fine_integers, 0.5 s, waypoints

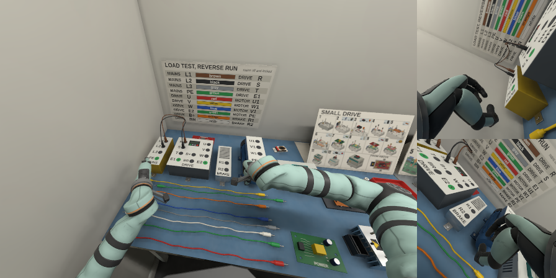R 422 -195 130, 2 0 -100, 98 -20 2, 10, tips 15 23 90, 15 55 92, 6 37 62. L 512 200 124, 62 35 -70, -76 4 -65, 10, tips 15 -24 91, 14 -56 92, 5 -37 63. Base. Head -7 36. Camera 132 -11 602, 74 -10 -66, -12 -99 1
42246,-19460,12992,24212,19843,300,994,1466,2342,9029,1475,5537,9174,556,3656,6226,51224,20002,12372,-17510,15993,-3128,996,1469,-2367,9052,1441,-5582,9194,481,-3663,6261,0,0,0,-1206,6204

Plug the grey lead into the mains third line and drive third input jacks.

35902,-28125,7405,22316,17577,-4839,1000,1525,2314,9003,1466,5607,9186,557,3657,6237,48340,22423,7534,-16751,19777,3638,994,1467,-2361,9053,1431,-5570,9190,477,-3660,6330,-2,5,1,-1203,6206
